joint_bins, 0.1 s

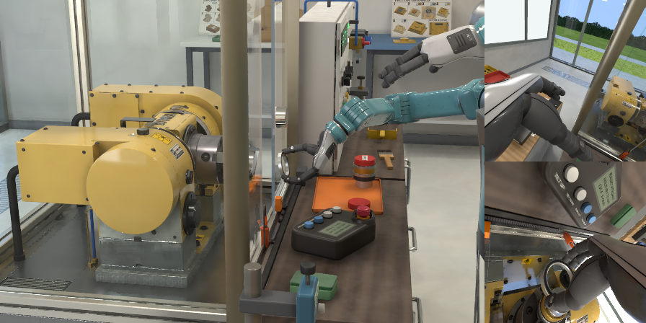R joints 76 50 -68 116 -140 61 107, 614 -198 183, 95 -20 -24, -2 71 -70, 64, tips 15 8 124, 22 87 125, 3 87 125. L joints 114 81 -37 117 97 -94 95, 401 333 519, 44 -67 -60, -82 -57 4, 96, tips 15 12 123, 21 -106 124, 4 -106 125. Torso joints 256. Base. Camera 628 1638 750, 5 -96 -29, -100 -5 -1

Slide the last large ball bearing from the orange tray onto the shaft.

130 123 123 123 114 122 127 130 128 128 128 128 128 128 128 128 128 128 128 128 128 128 128 128 255 128 128 128 128 128 128 128 128 128 128 128 128 128
